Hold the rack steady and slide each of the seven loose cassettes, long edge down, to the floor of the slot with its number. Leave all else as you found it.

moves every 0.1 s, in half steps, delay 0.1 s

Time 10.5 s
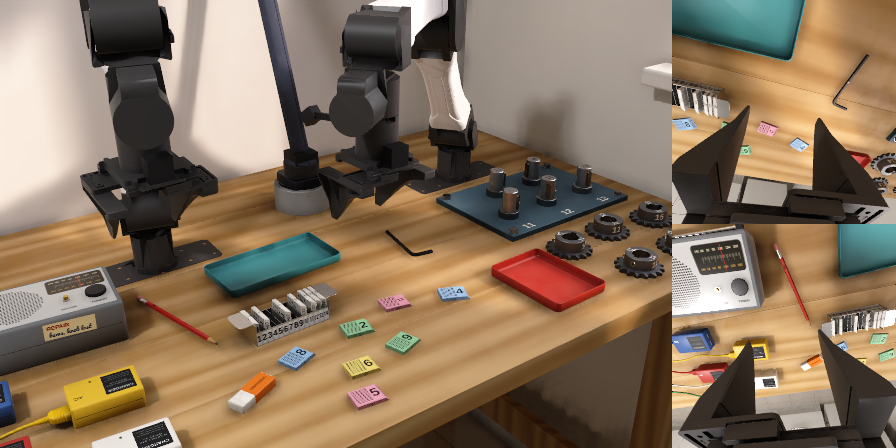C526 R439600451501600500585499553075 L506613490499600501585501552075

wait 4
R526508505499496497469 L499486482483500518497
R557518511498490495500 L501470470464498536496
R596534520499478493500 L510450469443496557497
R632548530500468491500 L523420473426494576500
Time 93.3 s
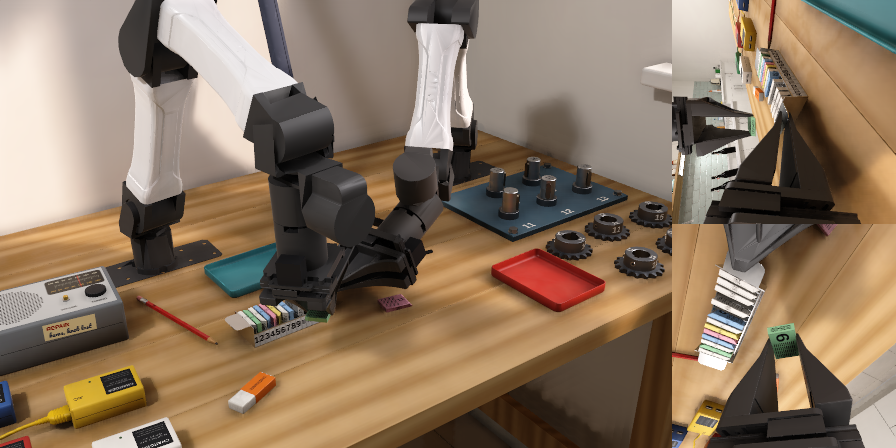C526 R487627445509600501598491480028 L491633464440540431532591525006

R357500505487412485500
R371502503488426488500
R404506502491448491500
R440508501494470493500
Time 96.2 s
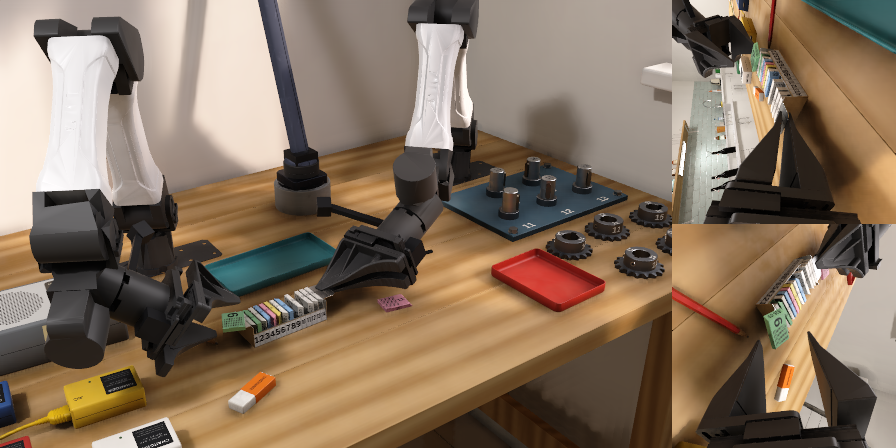C526 R462628443580556521554417512053 L491633464440540431532591525006

R511500501506498478500
R512502508503496488500
R512502508
R510502507
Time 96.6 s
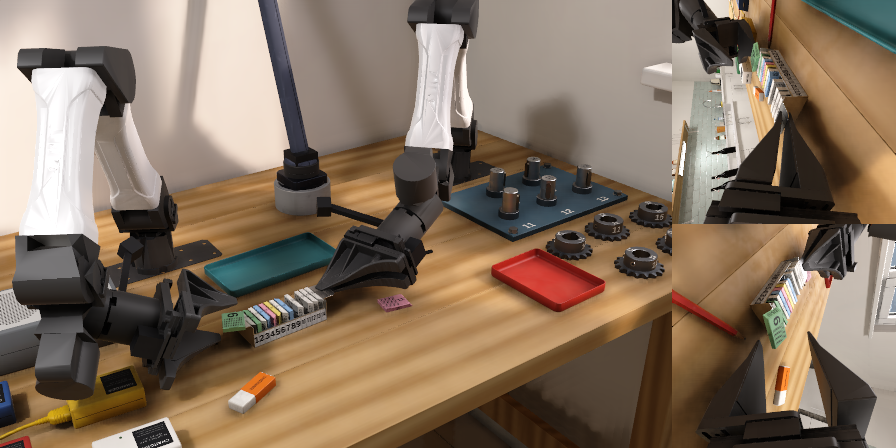C526 R462628443587544524543410509053 L491633464440540431532591525006

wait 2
R510496502501502494500
R513490500498506495500
R515488500
R514490502498506495460
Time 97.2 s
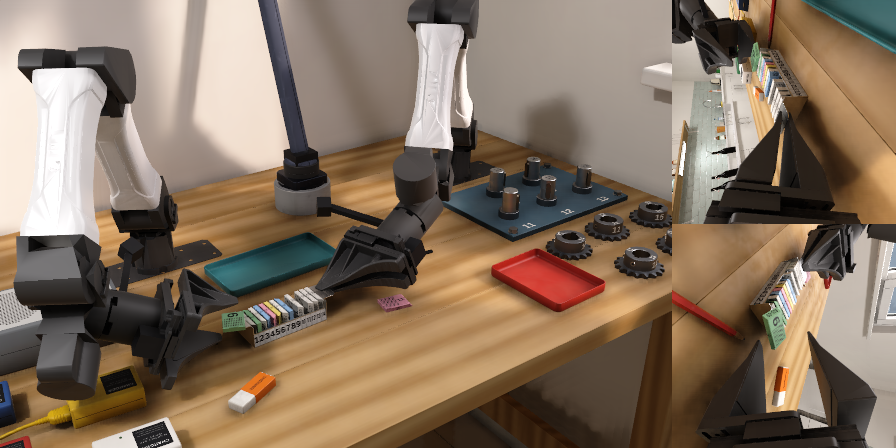C526 R463628443587543524542410510053 L491633464440540431532591525006

R512488499495504496460
R511488496495504496460
R509488495495502496469
R508490497
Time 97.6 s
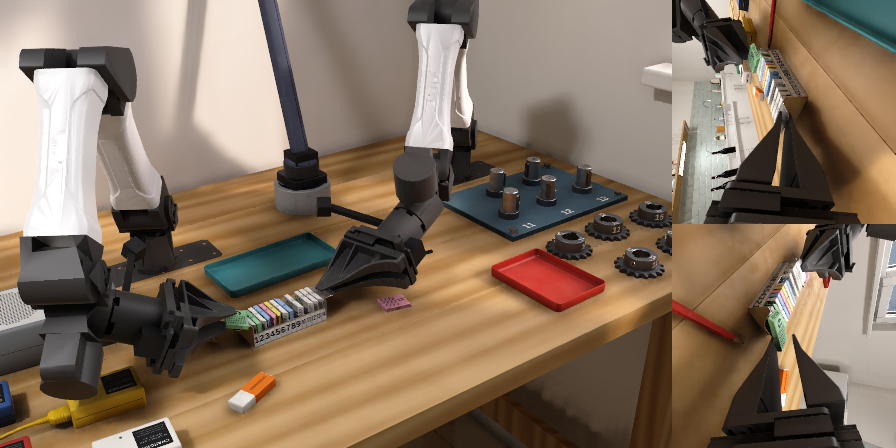C526 R463628444588543523542410509013 L491633464440540431532591525006

hold
R508488497
R508482493495502498500
R509476489494502499500
R506472487491500509500
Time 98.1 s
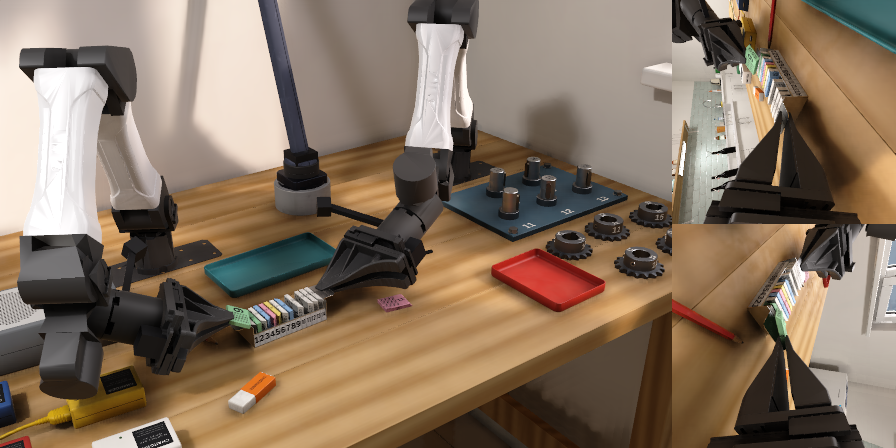C526 R464628444588542523542409509005 L491633464440540431532591525006

R502468486487500525500
R501460483477498540500
R503456479467498558500
R512466488459498571500
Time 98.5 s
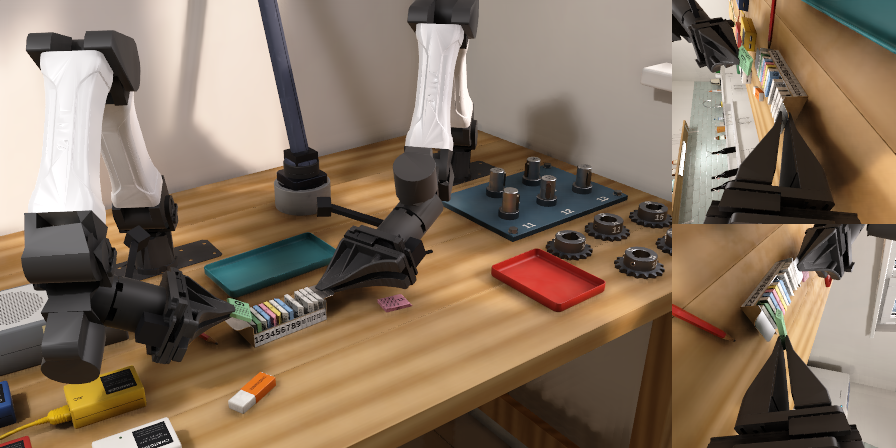C526 R465623443583551521549414514005 L491633464440540431532591525006

R522480501454500582500
R532492512448502589500
R538502524449504591500
R544504524445506591500
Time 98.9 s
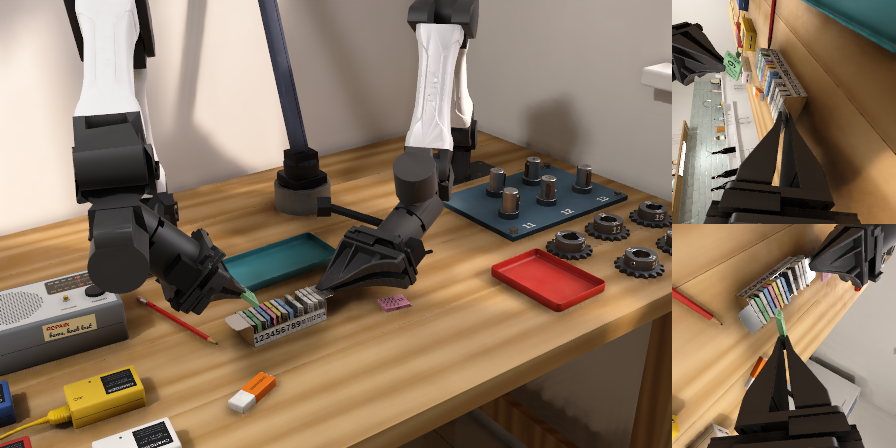C526 R471618446563577511570438536005 L491633464440540431532591525006

R548500515442508588500
R545502516443506586500
R539506520449502582500
R538504517459498565500
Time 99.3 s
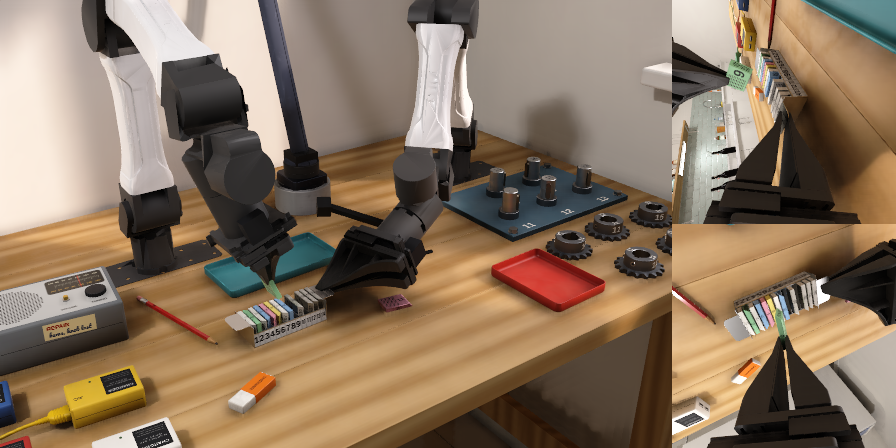C526 R479619453532595497582474550005 L491633464440540431532591525006

R535502514471494544500
R519516511484496530500
R504528511
R495524506
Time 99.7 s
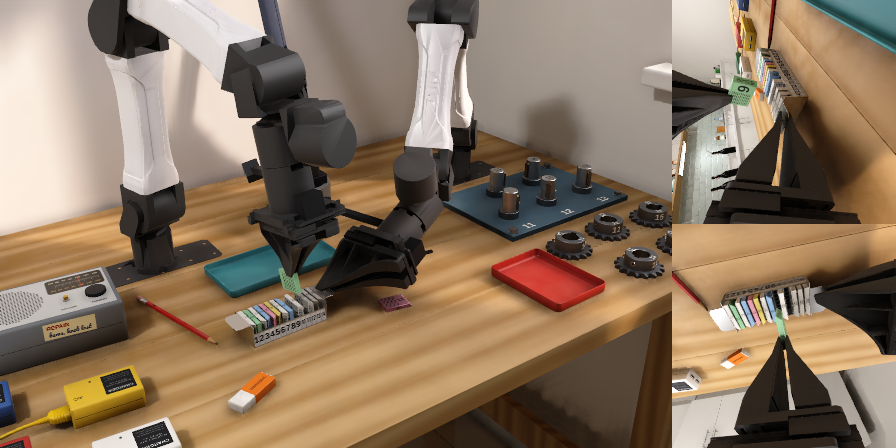C526 R485620456517598486582493556005 L491633464440540431532591525006

R493518501
hold
R492516503
hold
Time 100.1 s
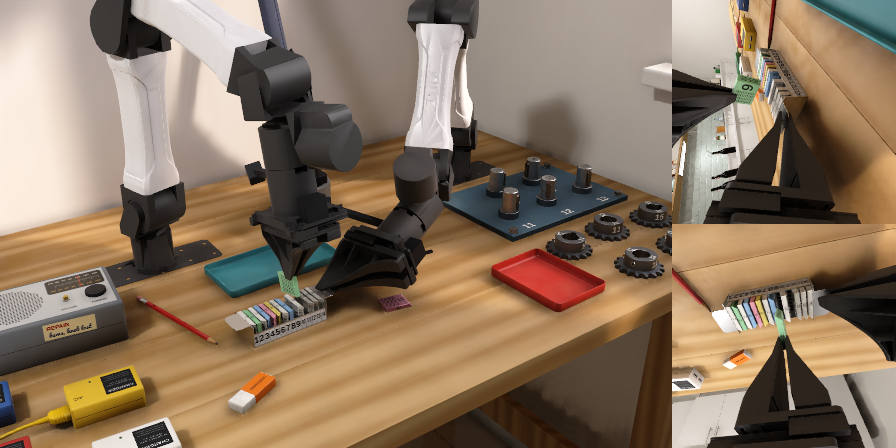C526 R484620456516598485583495556005 L491633464440540431532591525006

hold
R501510498495502498500
R505508494490504493500
R507512494489504491500
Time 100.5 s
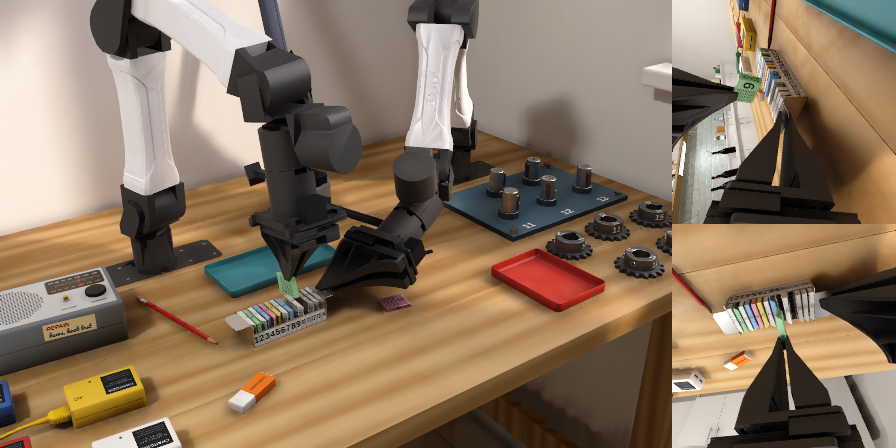C526 R484621456515598485583496556005 L491633464440540431532591525006

R506514496487504490500
R505522498490502493500
R504534500494502499500
R504536502497500501500
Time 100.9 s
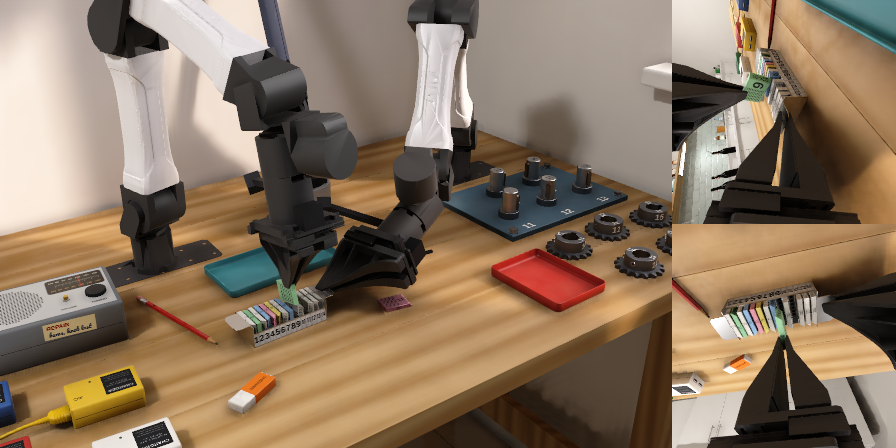C526 R484624456517597483583495556005 L491633464440540431532591525006

R502534501
R499532502500502504500
R498528504
R497524503
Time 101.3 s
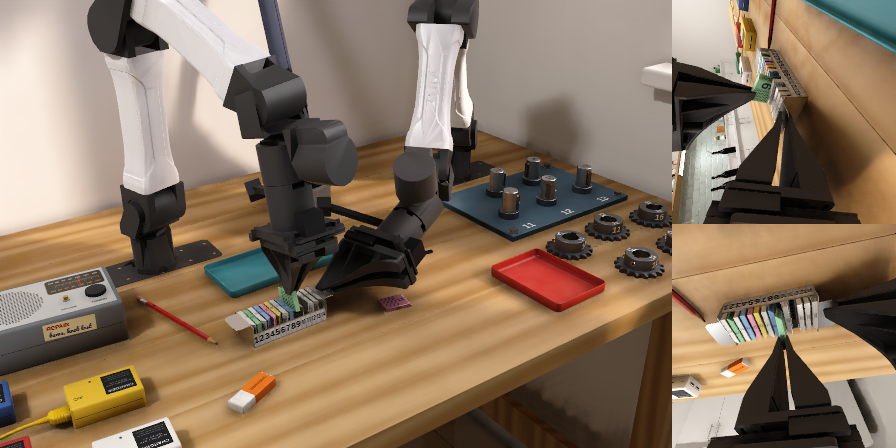C526 R484627456517597482583495556005 L491633464440540431532591525006

hold
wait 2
R490508507508500506500
R482504511517498510500
R476506513528498520500
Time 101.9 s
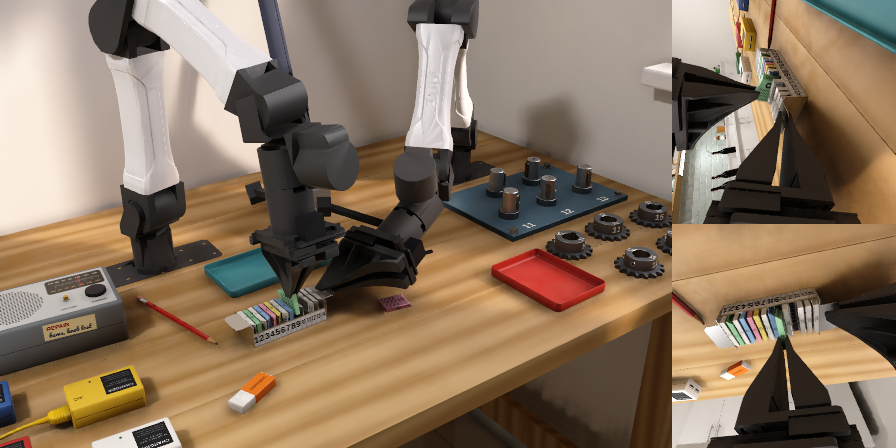C526 R484627456517597482583496556005 L491633464440540431532591525006

R475508515540496527500
R487508509543496526500
R493512506541496525500
R499516502531498519500
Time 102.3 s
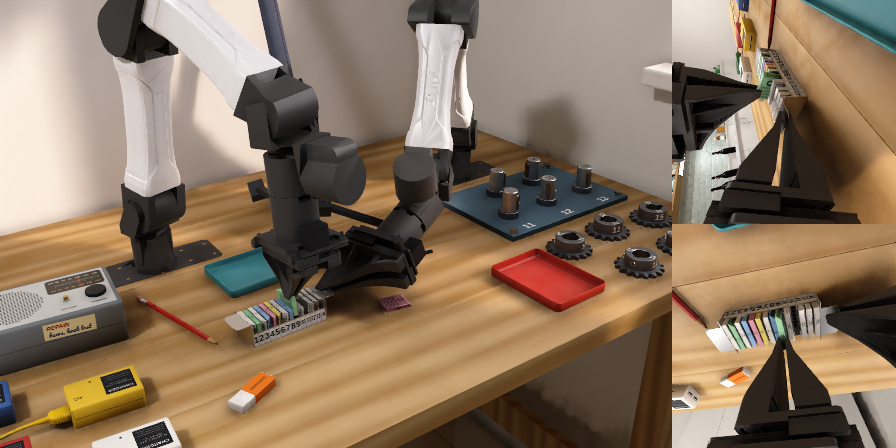C526 R483629456509599494583495555005 L491633464440540431532591525006

R505518498521498512500
R506514496
hold
hold
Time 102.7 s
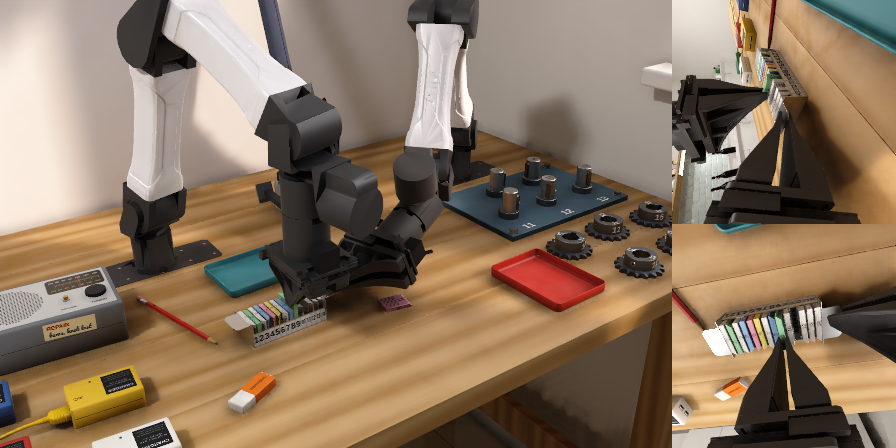C526 R483631456503600503583496555005 L491633464440540431532591525006

hold
R505500498503500499510
R504496500501500498508
R500480500499500497500
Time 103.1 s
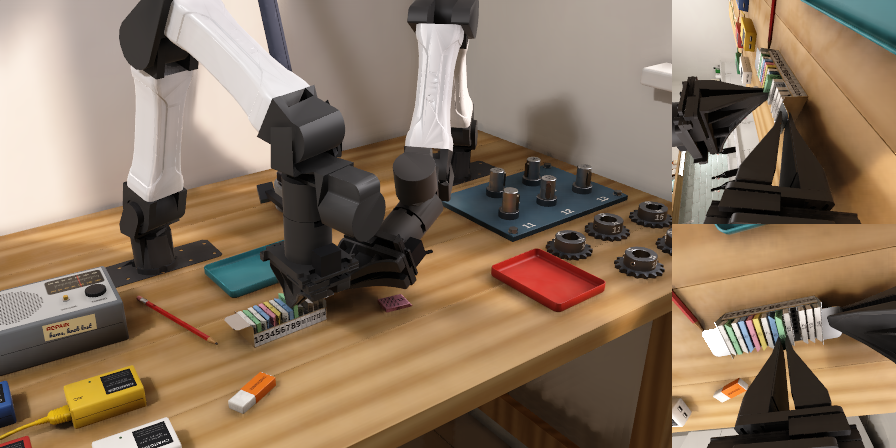C526 R484631456503600504583496555014 L491633464440540431532591525006

R498460499499498497500 L516578532527498488518
R505448502497488497500 L513562526520498489500
R515440505496476494531 L507538514510500493500
R528452506495464496500 L502516505502500496500
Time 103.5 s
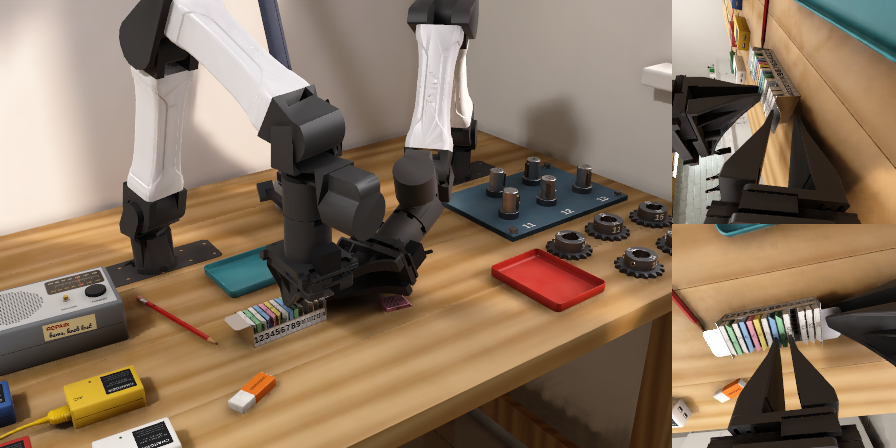C526 R483630456502600505583496555013 L491635464441543432533590528024

R535474510496452500500 L502502501498500499500
R539490516497446503500 L510490507497500501500
R540500518497442503500 L520478514
R539508516498442505500 L531470528499502502500
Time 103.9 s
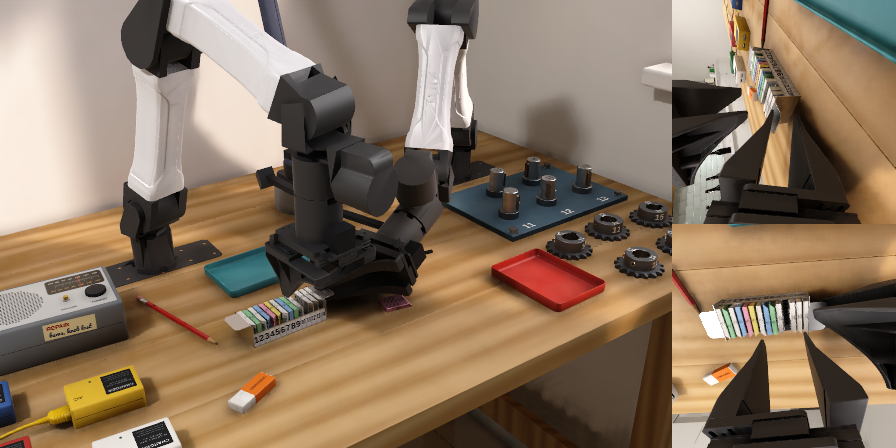C526 R487625457504600503575495566044 L491634464440543432533590528024

R538510513498442505500 L538464542502502501500
R542506510497442503500 L547456552504504502500
R543502507495442502500 L550450558
R543502507495444502500 L554448569504506500500
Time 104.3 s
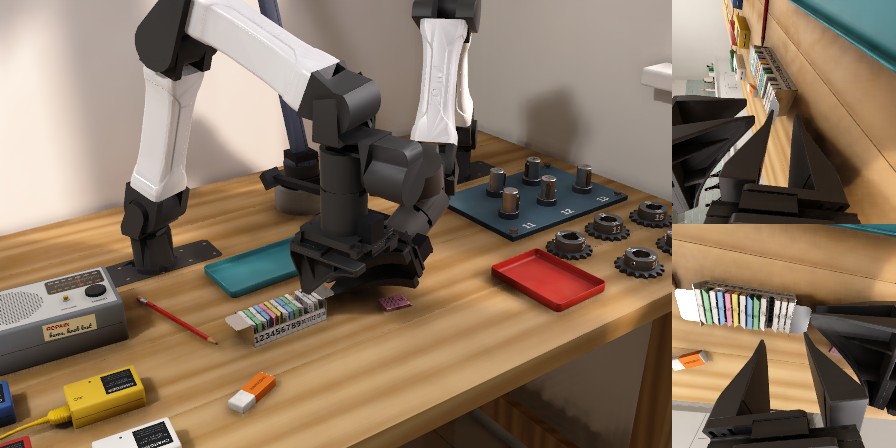C526 R494626461502600503555496583044 L496631468441543432532590529024

R543504507497444503500 L563446579505508498500
R542506508497444503500 L569442584507508499500
R542506508497442503500 L575436585507508499500
R542504510497442503500 L573434586
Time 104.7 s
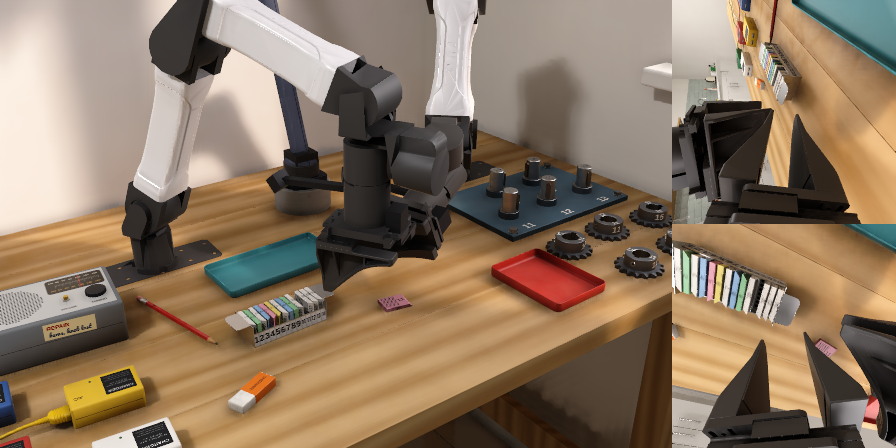C526 R500626462503600502536497593044 L504624476441543432532590529024

R542504510497442503500 L569436589509508500500
R542504508497442503500 L565438594
R542504508497442503500 L565440594
R541506508497442503500 L564436582508508502500
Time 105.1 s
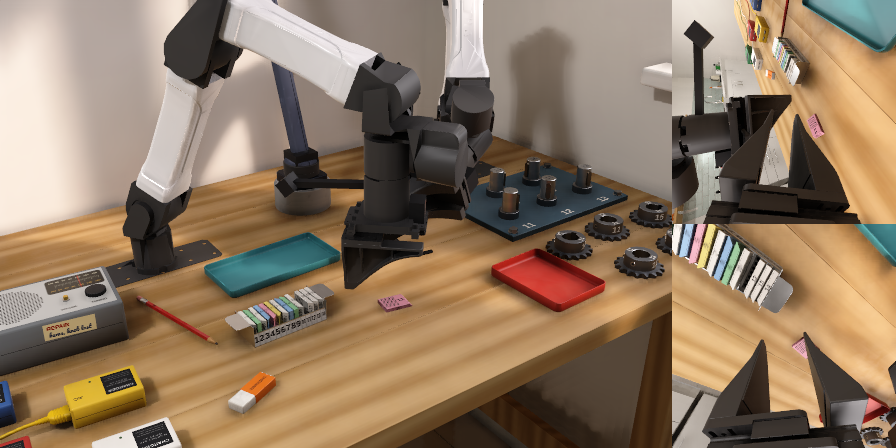C526 R505626464503600501516498599044 L513614483441542431532591527024

R541506508497442503500 L558434566504506502500
R541506508497442503500 L546446548499504502500
R542506510497442503500 L531458529497504501500
R542508510497442503500 L515468516
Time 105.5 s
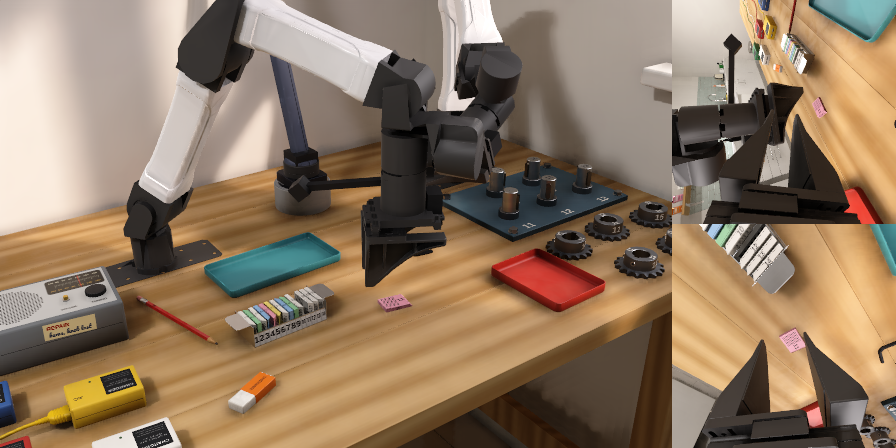C526 R511626466504600501491499600044 L523603491441541430532591527024

R541510512497446503500
R545518507496452498500
R547526504494462495500 L502478501496502500500
R530540501496474498500
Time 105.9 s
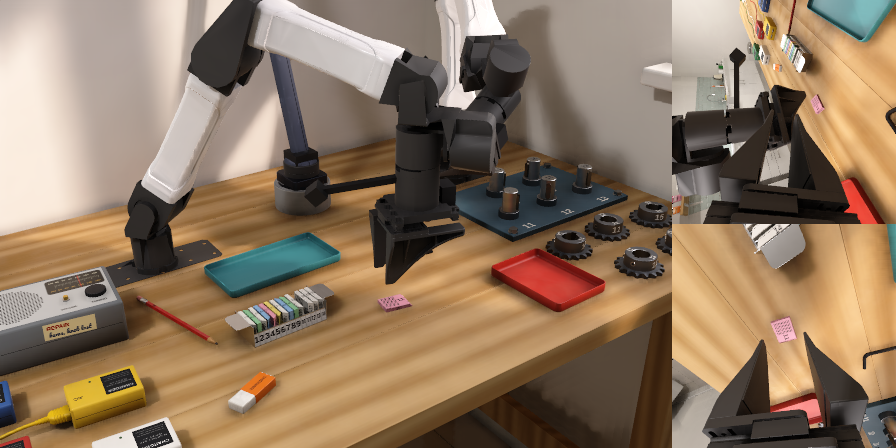C526 R515627468504600501473500596044 L524603492441542431532591527024

R513552501497482501500
R502552501498490504500
R493548501
R488540503500494509500
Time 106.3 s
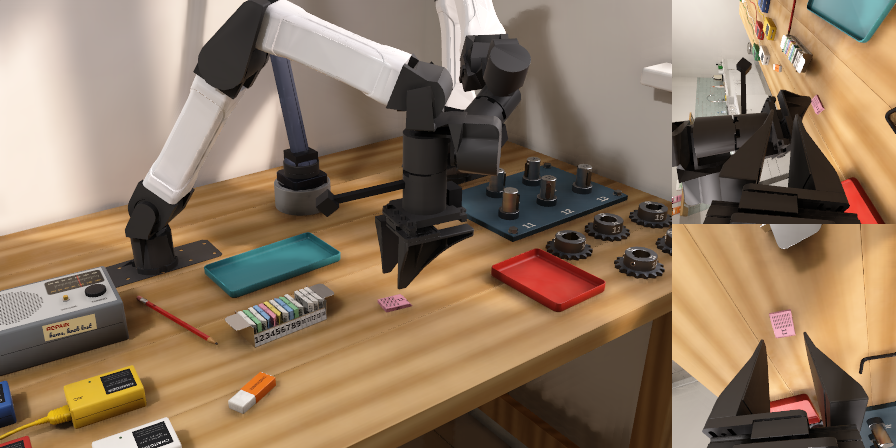C526 R518631469506600501464501593044 L524602492441542431532591527024

hold
hold
hold
R502528496498498504500
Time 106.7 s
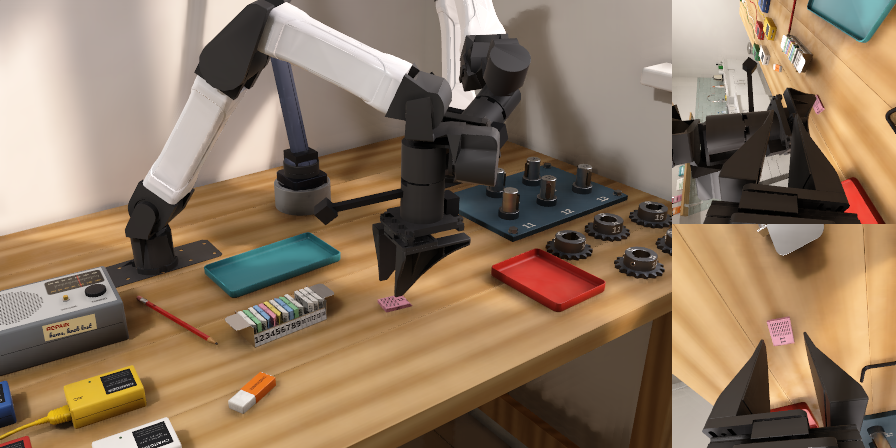C526 R517632469504600501463500593044 L524602492441542431532591527024

R503538493497500501500
R504548486
R501558483497502501500
R497558483498502504500
R493556486
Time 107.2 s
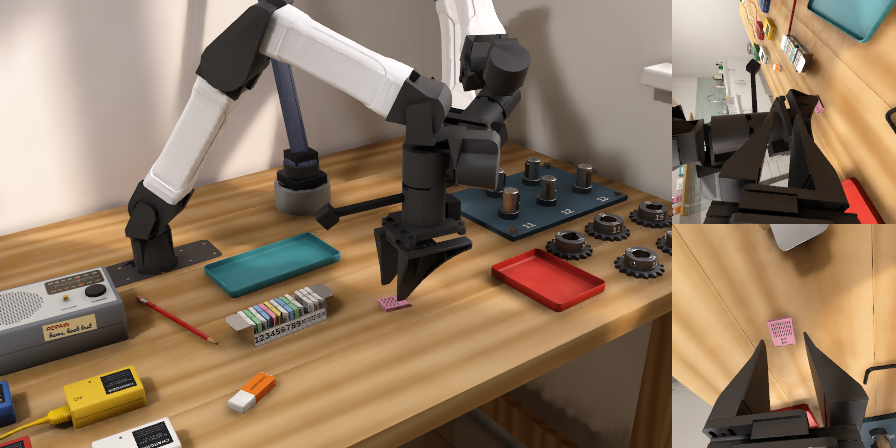C526 R518635468505600501464501593044 L524602492441542431532591527024

R492546488498502505500
R490538489498502505481
R491530491
hold
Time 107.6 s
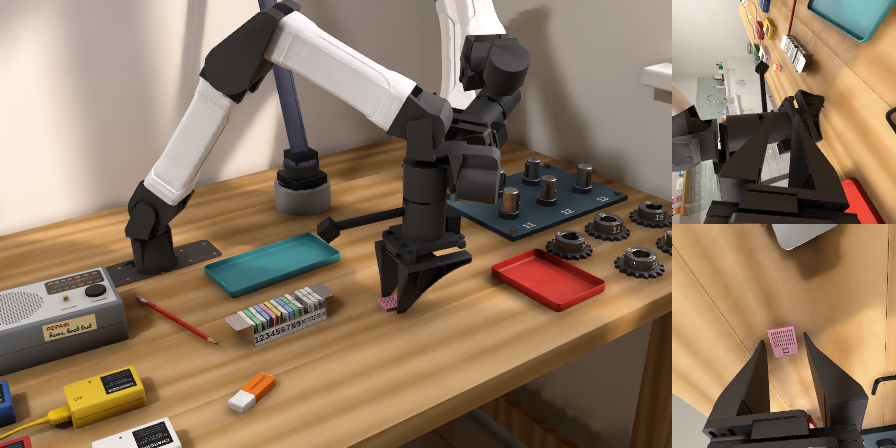C526 R518639468505600501464501593032 L524602492441542431532591527024

R490528493499500506500
R490524493
R495502491498500504496
R497476492497500501500
R494460493
R491446496497502501500 L499484497
R495424491497506497500 L487506485496498500500
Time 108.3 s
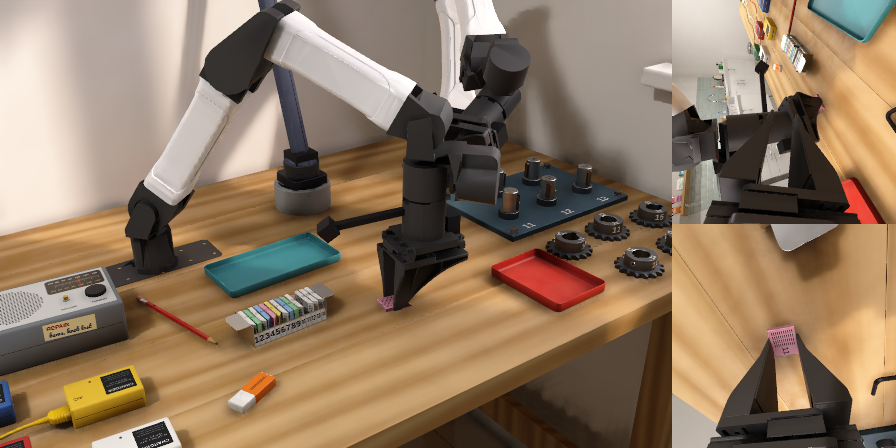C526 R517638468504600501464500593028 L524602492441542431532591527024

R494408489497514492500 L470532469497494501500
R464412488501532494500 L451554453
R426424484507554494500 L436576438497492501500
R397446470510574493500 L429578430497492503500
